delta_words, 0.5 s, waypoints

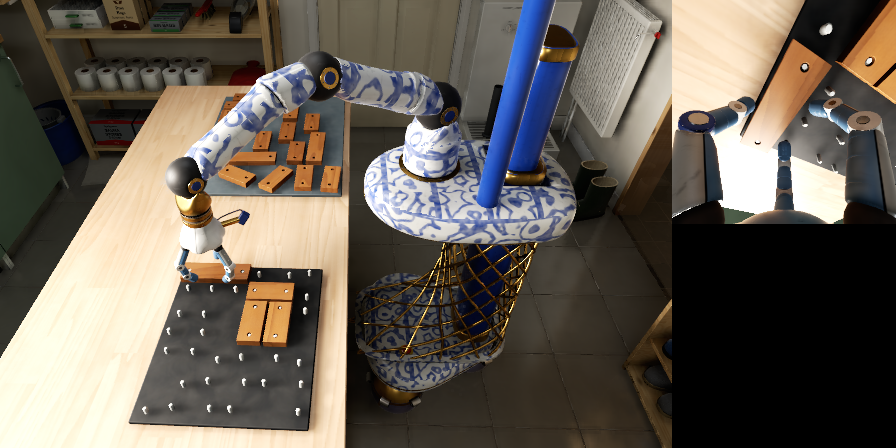R -281 781 698, 0 100 0, -5 0 -100, 68, tips 0 -45 147, 35 20 146, -34 20 146. Base. Camera 822, -1 68 73, 100 1 0

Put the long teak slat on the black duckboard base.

R left 17 up 25 away 70 cw 16 open 12t500497500i506503501m493504501 B500500500
